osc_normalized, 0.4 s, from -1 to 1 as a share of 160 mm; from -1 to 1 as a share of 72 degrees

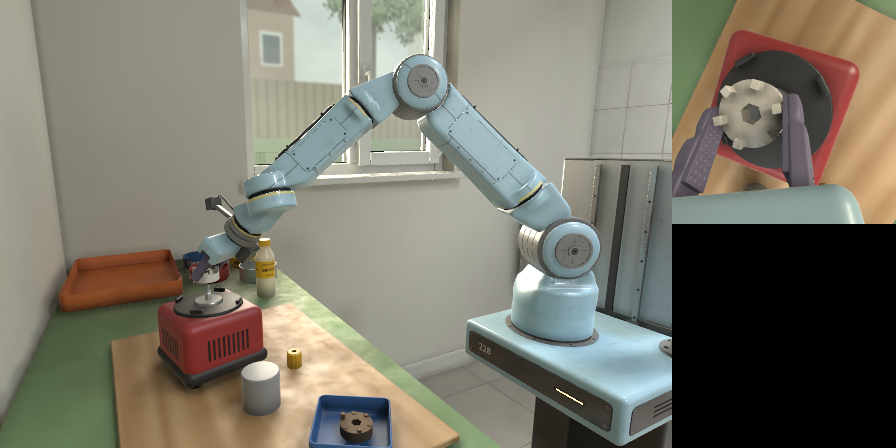R 662 -285 1052, 45 -48 -75, -73 -68 0, 47. Base. Camera 787 510 1277, -43 -88 -18, -90 44 -1

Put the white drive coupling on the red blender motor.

[-0.005, 0.008, -0.050, 0.000, 0.000, -0.006, -0.05, 0.000, 0.000, 0.000]
